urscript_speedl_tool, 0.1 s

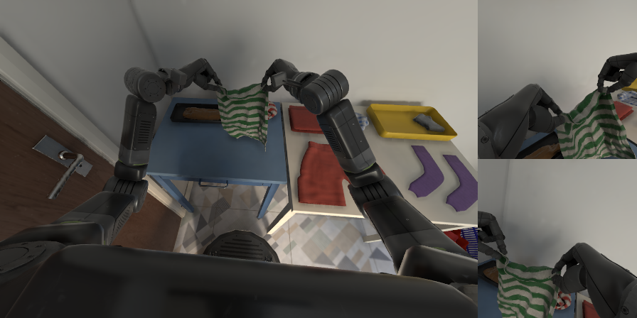R 82 307 482, -45 78 44, 0 -50 87, 0, tips 13 41 123, 18 50 123, 6 45 63, -10 43 56, -22 41 51. L -70 310 490, 61 75 27, -25 50 -83, 0, tips 15 -38 125, 17 -52 126, 6 -45 63, -10 -43 56, -22 -42 51. Base. Head 5 55. Camera 1373, 0 84 54, 100 0 0

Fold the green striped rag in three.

speedl(in_tool([0.000, 0.000, 0.000, 0.00, 0.00, 0.00]), a=5) # right
rq_move(255) # right
set_thumb([0.000, 0.000, 0.000]) # right
set_index([0.000, 0.000, 0.000]) # right
set_middle([0.000, 0.000, 0.000]) # right
set_ring([0.000, 0.000, 0.000]) # right
set_little([0.000, 0.000, 0.000]) # right
speedl(in_tool([0.001, -0.002, -0.004, 0.00, 0.00, 0.00]), a=5) # left
rq_move(255) # left
set_thumb([0.000, 0.000, 0.000]) # left
set_index([0.000, 0.000, 0.000]) # left
set_middle([0.000, 0.000, 0.000]) # left
set_ring([0.000, 0.000, 0.000]) # left
set_little([0.000, 0.000, 0.000]) # left
set_base([0.000, 0.000, 0.00])
set_head([0.00, 0.00])
